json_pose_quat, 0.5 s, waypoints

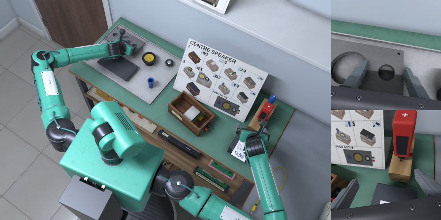R 496 -440 171, 75 14 -65, 19 -98 0, 110. L 802 327 36, 77 -15 -62, -20 -98 -1, 71. Base. Camera -238 -324 1506, 43 19 -88, 41 -91 1
{"right": {"position": [0.496, -0.440, 0.171], "rotation": [0.038, -0.903, -0.088, -0.418], "gripper": 0.110}, "left": {"position": [0.802, 0.327, 0.036], "rotation": [0.039, 0.894, -0.095, 0.435], "gripper": 0.071}, "base": [0.000, 0.000, 0.000]}

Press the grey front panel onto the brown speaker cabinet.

{"right": {"rotation": [0.038, -0.902, -0.090, -0.420]}, "left": {"position": [0.770, 0.283, 0.094], "rotation": [0.038, 0.894, -0.097, 0.435], "gripper": 0.061}, "base": [0.000, -0.001, 0.000]}
